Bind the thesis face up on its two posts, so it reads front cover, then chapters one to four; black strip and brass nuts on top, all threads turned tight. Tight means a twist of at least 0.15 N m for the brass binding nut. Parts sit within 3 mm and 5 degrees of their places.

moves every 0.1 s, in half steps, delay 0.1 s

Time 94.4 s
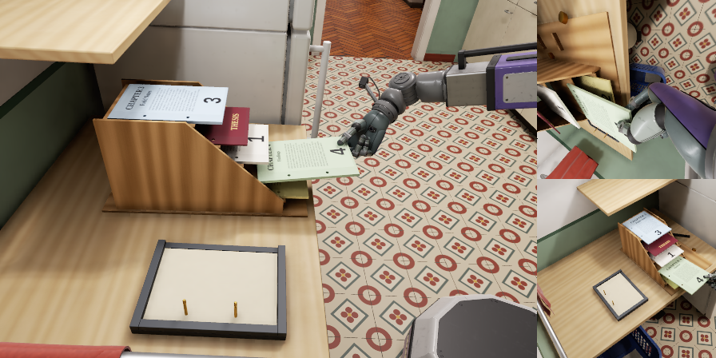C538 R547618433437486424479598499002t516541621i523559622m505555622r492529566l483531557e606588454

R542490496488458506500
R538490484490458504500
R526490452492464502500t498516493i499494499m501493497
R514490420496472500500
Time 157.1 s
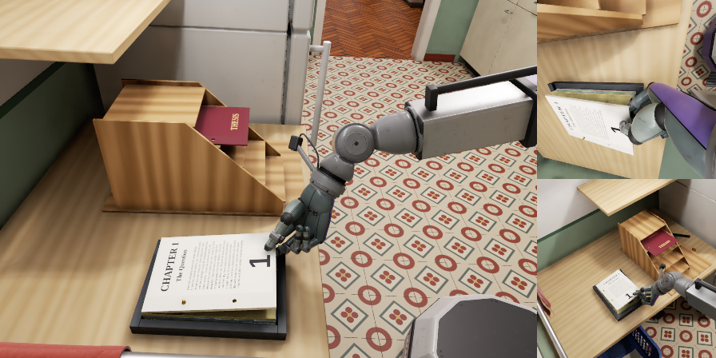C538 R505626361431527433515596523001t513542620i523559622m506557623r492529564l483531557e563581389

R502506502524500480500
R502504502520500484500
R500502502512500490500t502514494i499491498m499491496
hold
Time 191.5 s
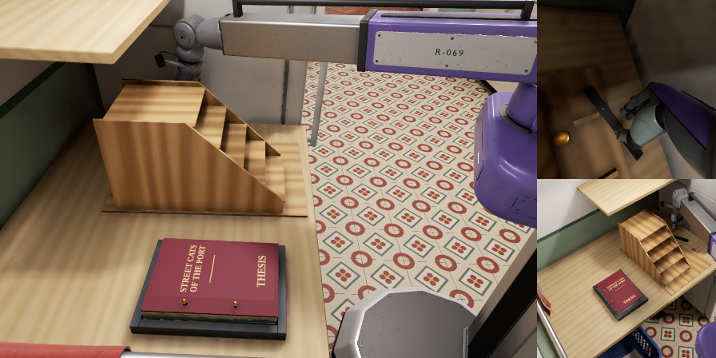C538 R449629475522590462444543570019t515531622i523566623m506564623r492531578l482532570e480569467

R520506498514462520500t500505500i500494499m500495500
R522508498516462520500i500495499m500495500
R520508498516462520500t500505500i500496499m500495500
R522506498514462520500t500505500i500496499m500495500
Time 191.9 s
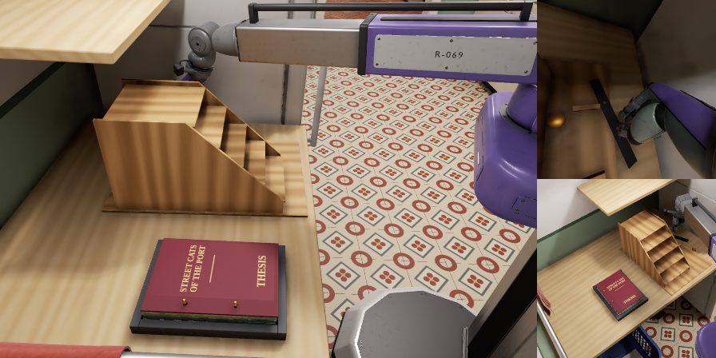C538 R452631475519595476424529557006t515537622i523559622m506558623r492531578l482532570e490571464

R522508498514462520500t500505500i500497499m500495500
R522508498514464520500t500504500
R522508498514464520500i500498500
R520508498514464518500i500504501
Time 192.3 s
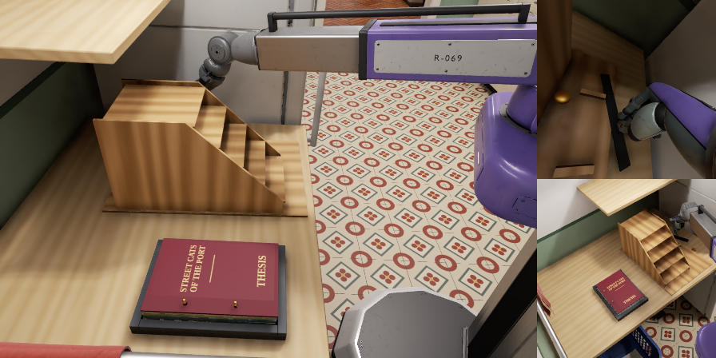C538 R456633475510599490408513537000t515542623i523555621m506552623r492531578l482532570e500575462

R516510498512472514500
R512510500508482510500i500501500
R508514502i500496499
R504516502i500497499
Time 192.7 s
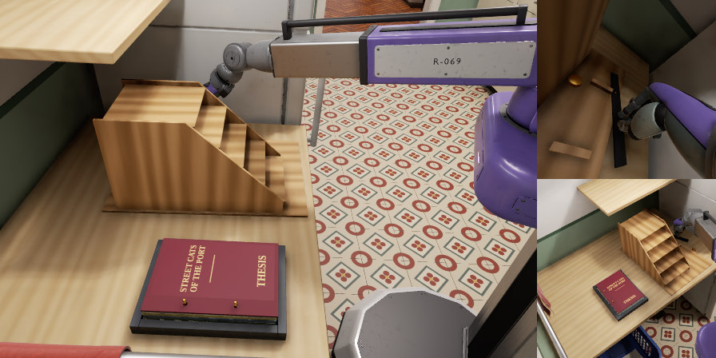C538 R458635475501600500402501518000t515543623i523558622m506552624r492531578l482532570e508579463

R502514500i500501500
R502510500t500501499i500499500
Rt500502499i500499500m500498499
R500510500t501506497i500497499m500495497r500500498l501500499
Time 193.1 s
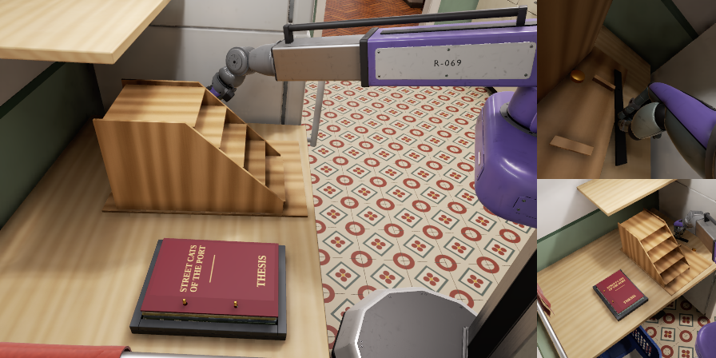C538 R459637475500600500402500518000t515544622i523556621m506553624r492531578l482532570e509581463

Rt501511496i499496499m500493497r500499496l501499496
Rt501512495i499495498m499493496l502499496
Rm499493497r500499496l502499496
Rr500499496l502500496
Rt502510496i499496499m499494497r500499496l501499496
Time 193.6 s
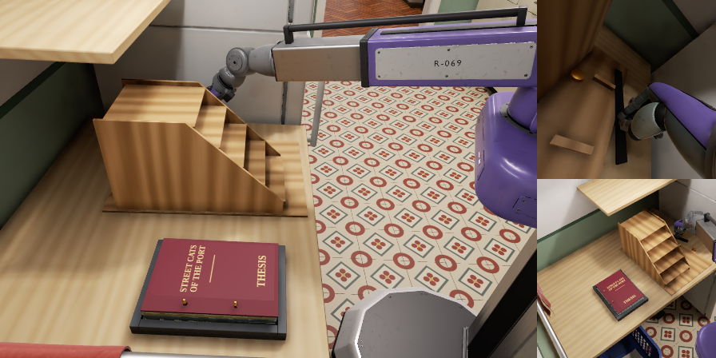C538 R459638475500600500402500518000t515546621i524554621m506552623r492530575l483531566e509581463

Rt502509496r500499496l501499496
Rr500499496l500499496
R500506500r500499496
R504502502r500499496l500500498
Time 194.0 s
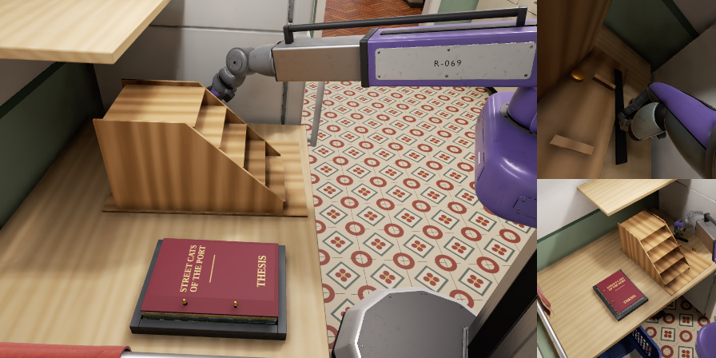C538 R459638475500600500402500518000t515546621i524553621m505551623r492529570l484530560e509581463

R514500506r500499496l500501498
R530500512t502508496i499497499r500500496
R542500516t501505497i500499499m500497498r500500496l500501498
R548500518t501501499i500501500m500499499r500501498l501501501
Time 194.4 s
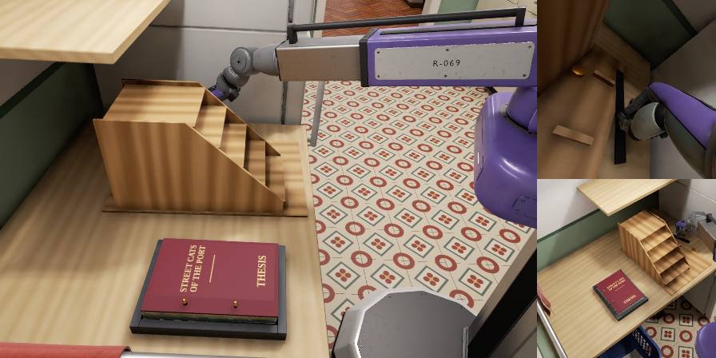C538 R463638476500600500402500518000t515546621i523554621m505551623r492528566l483531557e511581464

R548500520t501501499r499501500l501500503
R548500520r499501502l500500505
R548500520i500499500r499501502l500500505
R548500520t500496501i500508502m500501501r499502511l499502512
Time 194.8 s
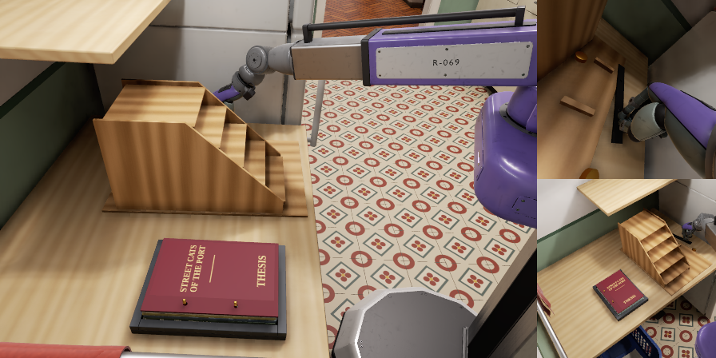C538 R472638480500600500402500518000t516544621i524555621m505552623r492529568l483531559e520581466

R542500518t500498501i500505501r500502510
R536500516i500501500m501500500
R524492510t499493501i500499500m501507500l500501502
R512480504t499490501i500503501m501510500l500500501
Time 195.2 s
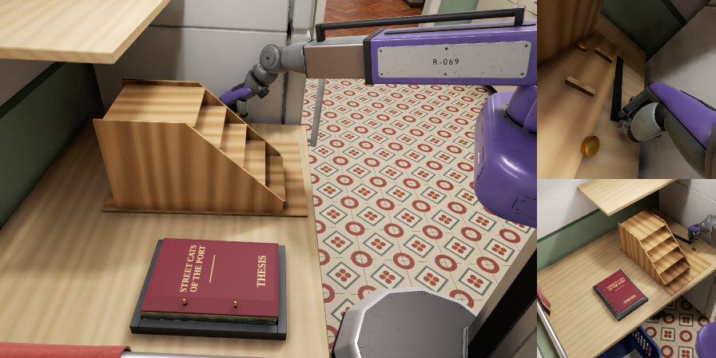C538 R480638484500600500402500518000t516542621i524559622m506553623r491531578l482533570e528581469

R502474500500510500500t500488500i500507501m500512500
R496478496498528498500t500488500i500510501m500511500
R492482496498544498500t500493500
R488484494498550498500t500496500i500504500
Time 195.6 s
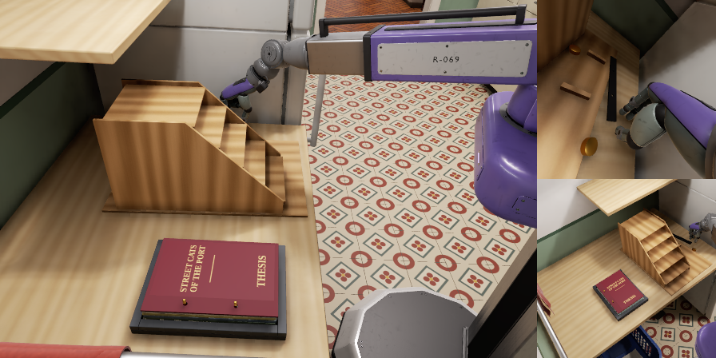C538 R480634483501600499404501529023t515528622i524567623m506567623r492531578l482532570e528578467

R488484496498554498500
R488486496498556498500
R486488496498558498500
R484490494496562496500
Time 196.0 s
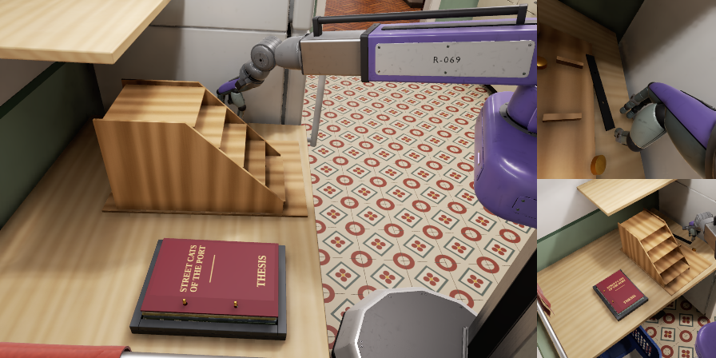C538 R477631483501600497422503563028t515526622i524569623m506569623r492531578l482532570e524575460

R482492496496562498500
R482494496496560498500
R484494496498548498500
R490496498498534498500
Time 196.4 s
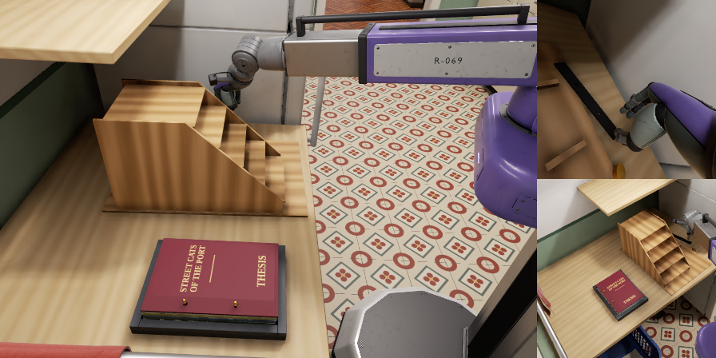C538 R474630482500600493454507589028t515526622i524569623m506569623r492531578l482532570e514574453

R496498498500520500500
hold
hold
hold
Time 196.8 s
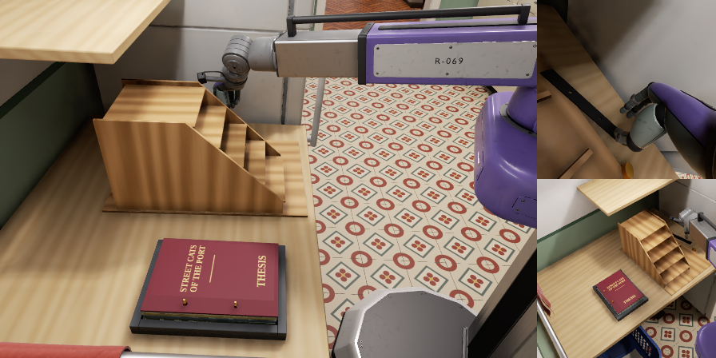C538 R473630481500600493466507594028t515526622i524569623m506569623r492531578l482532570e509573451

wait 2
R488500496498500500500
R472502492496500500500
R450506484494500500500
R438508480494500500500
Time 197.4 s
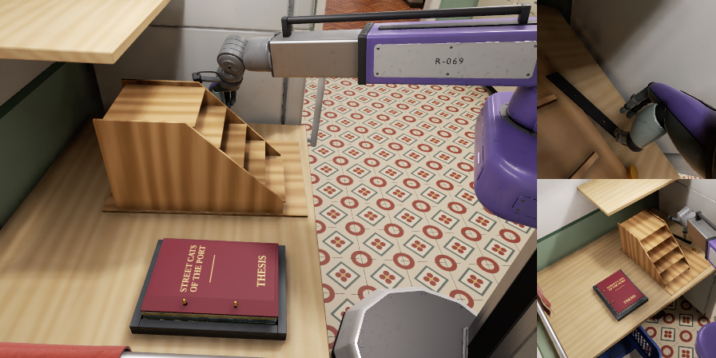C538 R469631480500600491466508594028t515526622i524569623m506569623r492531578l482532570e506574451

R434510478494500500500
R442514482494500500500
R462522488
R484530494
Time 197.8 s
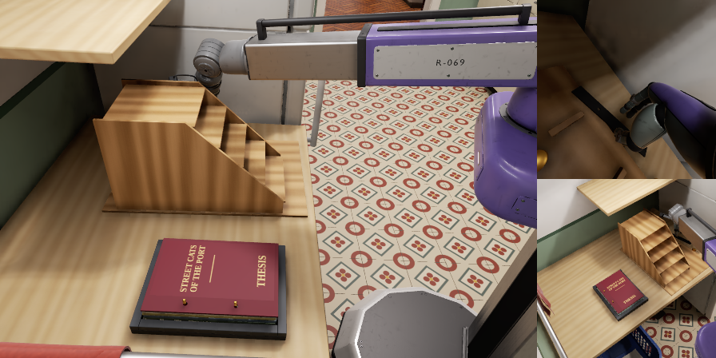C538 R456634476501599487466513593028t515526622i524569623m506569623r492531578l482532570e493575450

R500528500
R504522500
hold
hold
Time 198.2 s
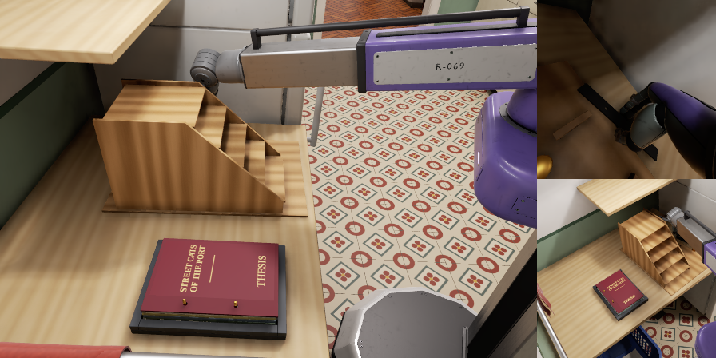C538 R455639476500599487466512593027t515526622i524569623m506569623r492531578l482532570e491580450

R502502500t500502500i500496500m500498500
Rt500505500i500493500m500495500
Ri500493499
Rt500505500i500493499m500495500
Rt500506500m500495500
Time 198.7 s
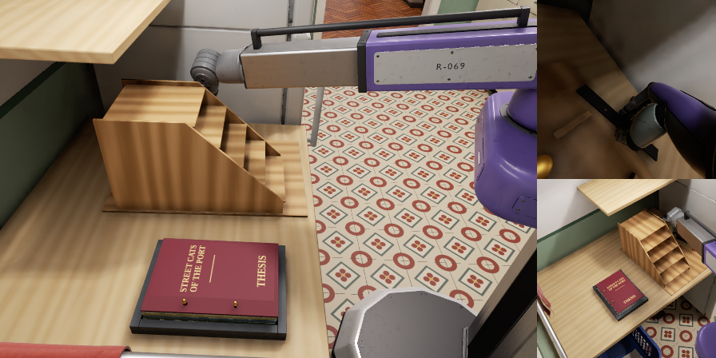C538 R455639475500599487466513593021t515527622i524563623m506565623r492531578l482532570e491580450

Rt500501500i500502501m500495500
Rm500495500
hold
Rt501508498i499495499m500498499r500500499
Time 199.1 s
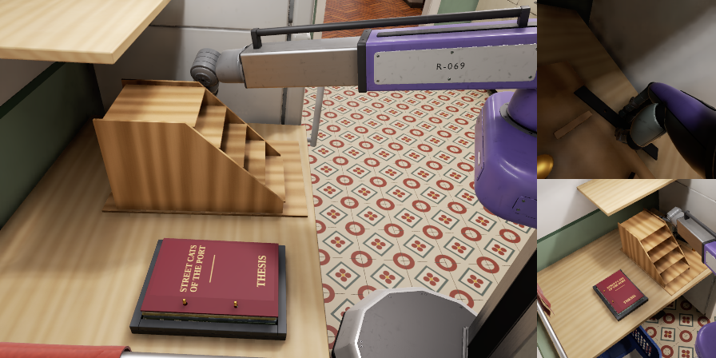C538 R455639475500599486466513593019t515528623i524563623m506560623r492531578l482532570e491580450

Rt501512497i499493499m500497498r500499496l501499498
Rl501499496
Rr500499496
Rr500499496l501499496
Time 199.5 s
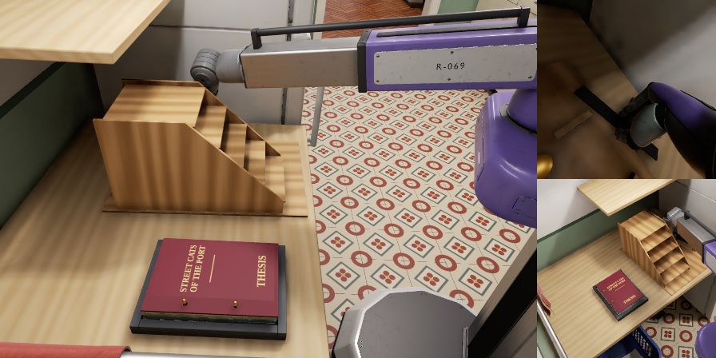C538 R455639475500599486466513593015t515529622i523560622m506559623r492531576l482532568e491580450

Rr500499496l501500497
Rr500499496l501500497
hold
Rr500500497
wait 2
R502490502
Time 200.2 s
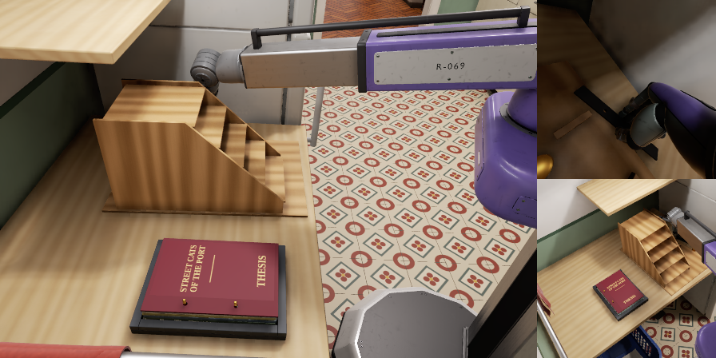C538 R455639475500599487466513593015t515529622i523560622m506559623r492530570l483531562e491580450

R502474502
R504450504500498500500
R506430504500494500500t500505499i500497499m500497499r500500497l501500500
R512408510500486500500t500505499i500497499m500497499r500500496l501500499
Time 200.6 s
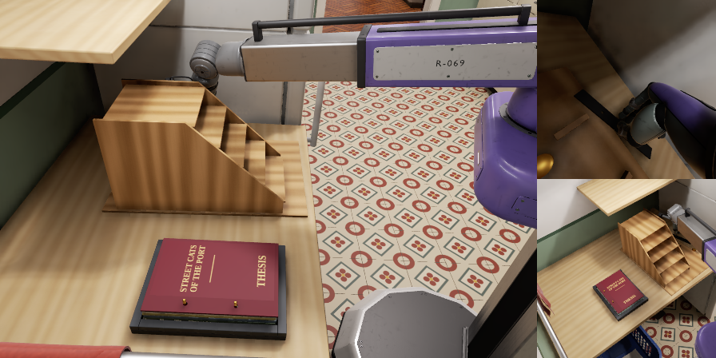C538 R455632476500599487465513593003t516539620i523557622m506556622r492530570l483531562e491576450

R516392512500478500500t499497503i501499500m500500502r499502508l499501509
R520382514500468500500t499498503i501502501m500499502
R524384512502460500500t499500502i500504501m500498501
R528384506502452502500t500504500i500499500m500496500l500501503
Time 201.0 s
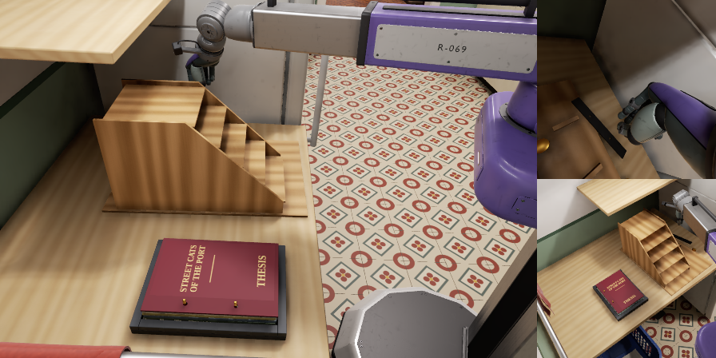C538 R458611478503599487449512585002t515538622i524556621m506555623r491531577l482531569e496559453

R528398498502454502500t500505500i500496499
R518440496500472502500t501504498i500497499m500499499r500499499l501501500
Rt501509497i499496499m499496498r500499496l501500497
Rt501512495i499495498m499493497l502499496
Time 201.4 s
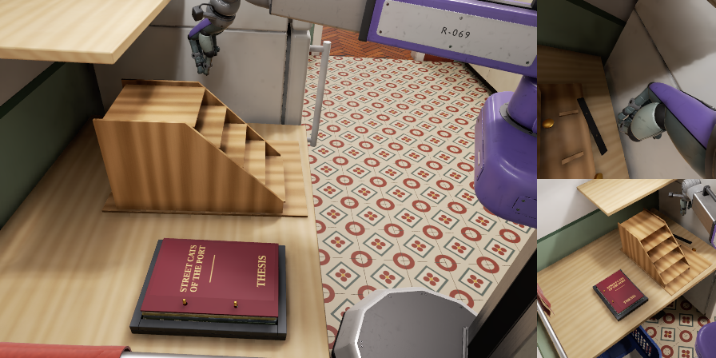C538 R462595478505599490430511570000t515543622i524554621m506552623r491531578l482532570e505543456

Rt501508497i499496499m500495498r500499496
Rt500503499i500499500m500498499r500499496l502500496
R502504500500502500500t500501499i500501500m500500499l501500498
R500514500500506500500t500494500i500506501m500506500r500500501l500501501
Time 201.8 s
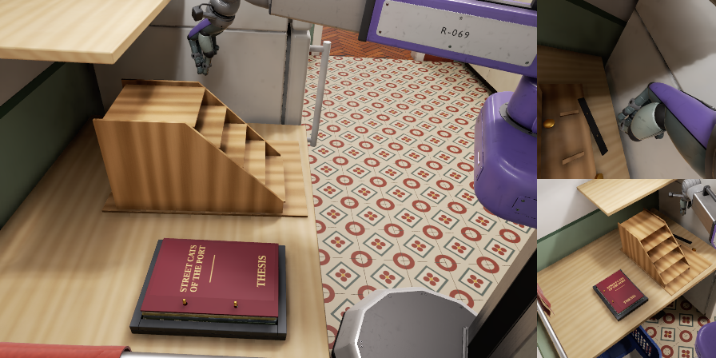C538 R462595478505599489430511570000t515544621i524553621m506552623r491530574l483531565e505543457

R498532498500512500500t500486501i501511502m500513501r500501503l500501504
R494554496500520500500t500484501i500513502m500515501l499501504
R492568496500526500500m500511500r500501503
R490574496500528500500l500501502
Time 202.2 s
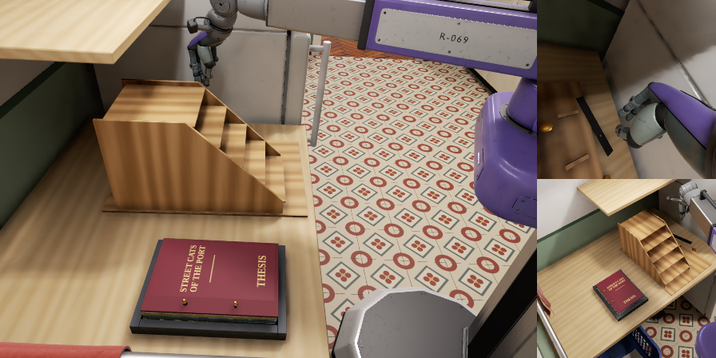C538 R461603477504599489437511577020t515530622i524565623m506565623r491531576l482532568e503549455

R492572496500528500500l500501503
R492574494500528500500
R492574494498528500500
R490574494498528500500
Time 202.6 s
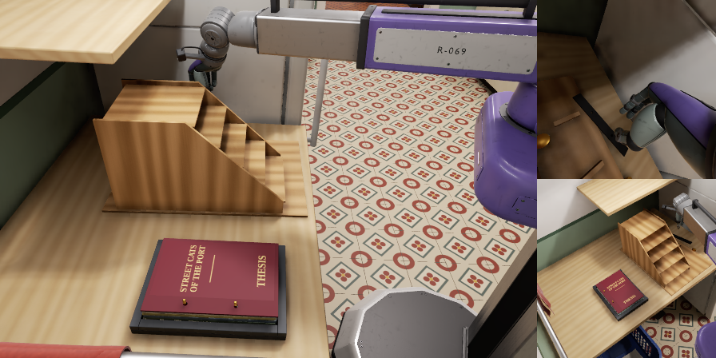C538 R459619476502599488454512588026t515527622i524568623m506568623r491532578l482533570e498561452

R492562496500524500500
R496546496502518498500
R498524498500510500500
R500508500500504500500
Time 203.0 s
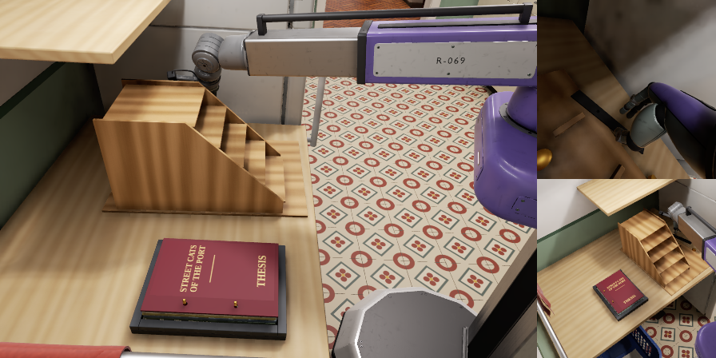C538 R457631475501599487468512594026t515527622i524568623m506568623r491532578l482533570e493573449

hold
hold
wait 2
R504508502
R504518502500502500500
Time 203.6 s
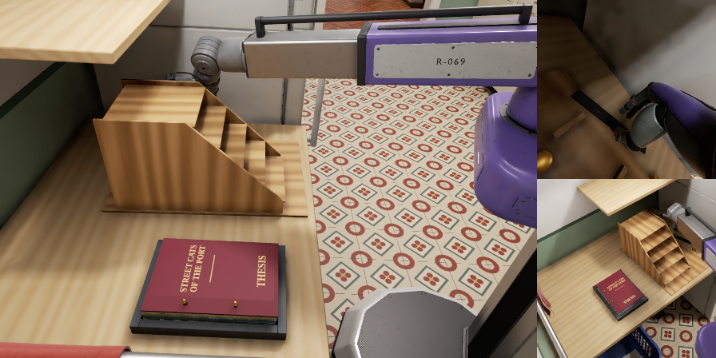C538 R457631475500599487468512594026t515527622i524568623m506568623r491532578l482533570e492574449

R502526502
R502526500
R502522500
R502516500
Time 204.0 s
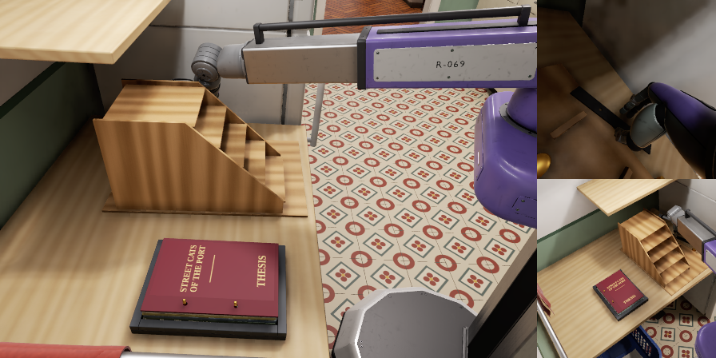C538 R457636476500599487469512594026t515527622i524568623m506568623r491532578l482533570e492578449

hold
hold
hold
Rt500504500i500495500m500497500
R502498502t500506500i500494500m500495500
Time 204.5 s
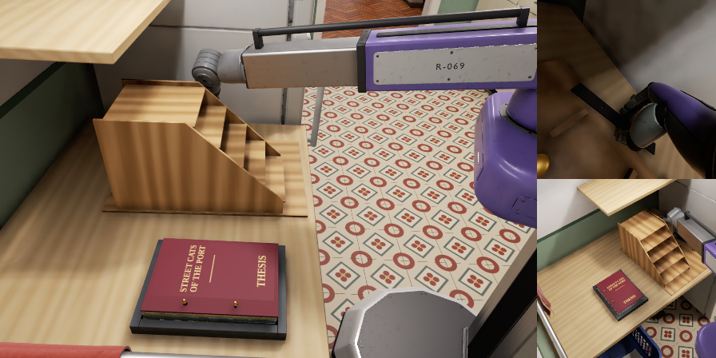C538 R457638475500599487469512594026t515527622i524568623m506568623r491532578l482533570e492580449

Ri500494499
Rt500505500i500494499m500495500
Rt499500500i500501500m500495500
Rm500495500
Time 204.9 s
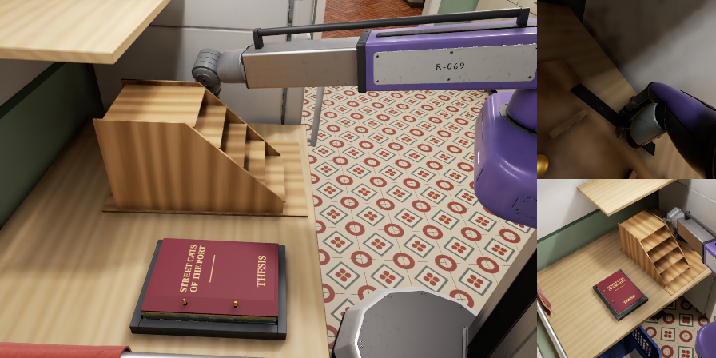C538 R457638476500599487469512594015t515532622i524561623m506563623r491532578l482533570e492580449

Rt500499499m500495500
Rt501506498i500498499m500499499r500500499l501500500
Rt501510497i499495499m500498498r500499496l501499498
Rl501499496
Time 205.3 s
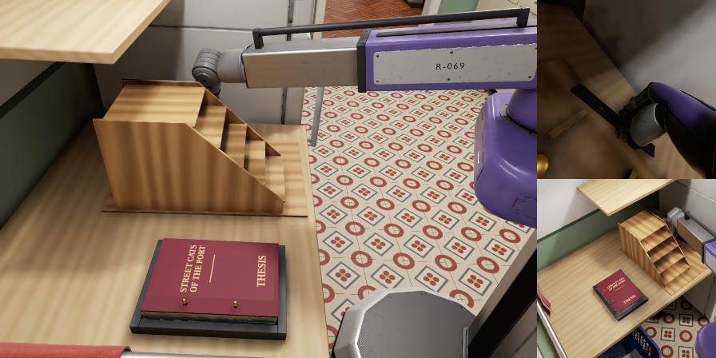C538 R457638476500599487469512594014t515531622i524563623m506559623r491532578l482533570e492580449

Rt500508498i499496500m500498499r500499496l501499496
R502498500t500507498m500497499r500499496l502499496
Rt500508497i500498499r500499496l502500496
Rt500508497r500499496l501500496
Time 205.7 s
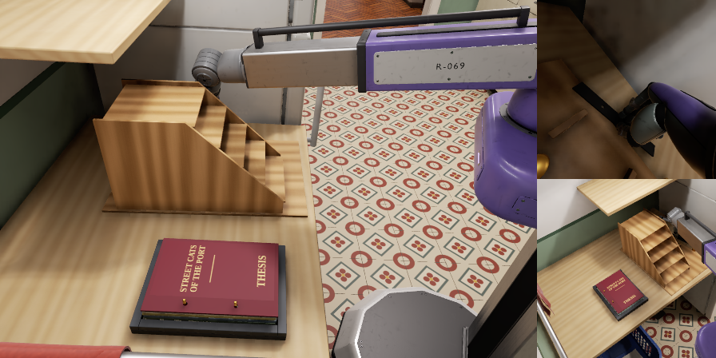C538 R457638476500599487469512594007t516537621i523558622m506559622r492531574l483531566e492580449

Ri500498499r500499496l501499496
R502496500m499496498r500499496l500499496
Rr500499496
Rr500499496l500500498
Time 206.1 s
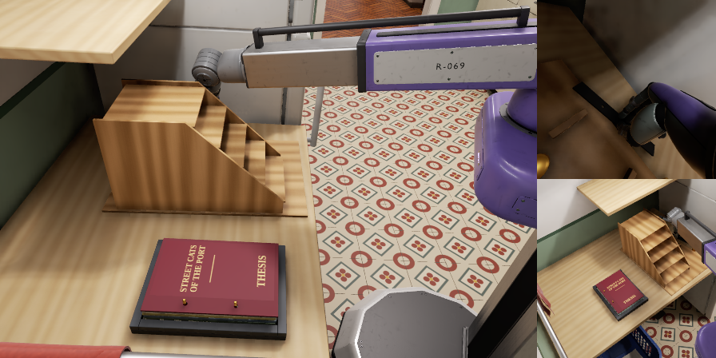C538 R457638476500599487469512594005t516538621i523556621m506560622r492529570l484530560e492580449

R502496502r500500496l500501498
R502494502r500500496
R502492500
R502492500r500500497
